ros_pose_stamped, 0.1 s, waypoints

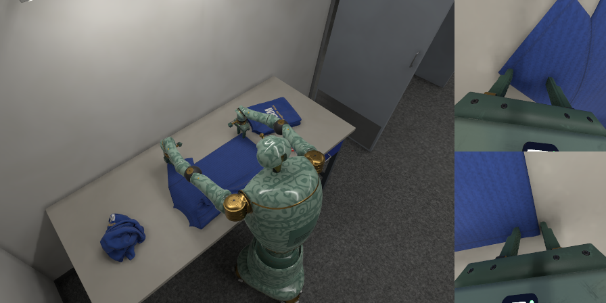R 684 -183 815, 0 0 -100, 99 13 0, 42. L 695 327 814, -1 0 -100, -99 -13 1, 68. Base. Camera -469 607 2342, 55 -32 -77, -53 -85 -3
right_pose: {position: {x: 0.6845, y: -0.1828, z: 0.8148}, orientation: {x: -0.659, y: -0.752, z: -0.002, w: 0.001}}
right_gripper: {position: 0.0419}
left_pose: {position: {x: 0.6948, y: 0.3272, z: 0.8145}, orientation: {x: 0.752, y: -0.659, z: -0.003, w: 0.000}}
left_gripper: {position: 0.0682}
base: {forward: 0.0000, left: 0.0000, turn_left: 0.000}

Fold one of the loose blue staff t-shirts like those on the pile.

right_pose: {position: {x: 0.6852, y: -0.1822, z: 0.8144}, orientation: {x: -0.659, y: -0.753, z: -0.002, w: 0.000}}
right_gripper: {position: 0.0418}
left_pose: {position: {x: 0.6944, y: 0.3273, z: 0.8136}, orientation: {x: 0.752, y: -0.659, z: -0.005, w: 0.001}}
left_gripper: {position: 0.0680}
base: {forward: 0.0002, left: -0.0001, turn_left: 0.000}
